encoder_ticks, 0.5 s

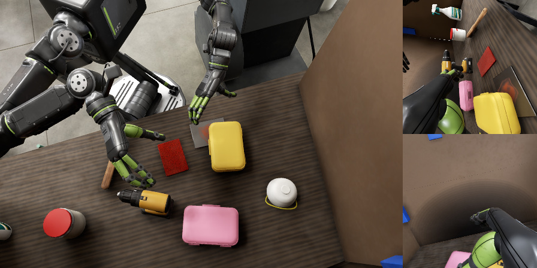R joints 39 92 -13 134 -139 84 -55, 451 -427 345, 81 8 -58, 26 -93 24, 96, tips 15 -12 123, 21 106 124, 4 106 125, -13 107 122, -28 104 102. L joints 67 6 -61 85 -105 61 111, 500 -162 139, 55 -34 -76, 53 85 0, 96, tips 15 35 107, 21 -129 108, 4 -130 108, -12 -129 106, -31 -124 84. Torso joints 294. Camera 618 -549 937, -15 34 -93, 92 39 0
2494,3097,1895,3577,465,3008,1425,96,15,-12,123,21,106,124,4,106,125,-13,107,122,-28,104,102,2806,2119,1359,3018,854,2744,3305,96,15,35,107,21,-129,108,4,-130,108,-12,-129,106,-31,-124,84,294

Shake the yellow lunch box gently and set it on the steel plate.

2494,3097,1894,3577,465,3008,1426,96,15,-12,123,21,106,124,4,106,125,-13,107,122,-28,104,102,2796,2102,1391,2917,981,2762,3053,96,14,36,106,21,-130,107,4,-130,108,-12,-131,104,-31,-125,83,294
